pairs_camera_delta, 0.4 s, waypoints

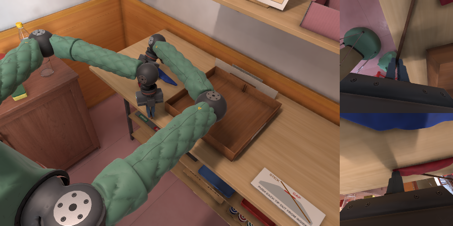R -153 -175 1242, -44 83 35, 70 56 -45, 0. L -86 5 1066, 1 76 65, 97 -17 18, 7. Base. Camera 855, 3 -65 -76

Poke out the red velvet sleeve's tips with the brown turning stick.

R: position x=+4 y=-4 z=-8 grip=+1 | L: position x=+0 y=+0 z=+0 grip=-7 | base forward=+0 left=+0 turn_left=+0.0
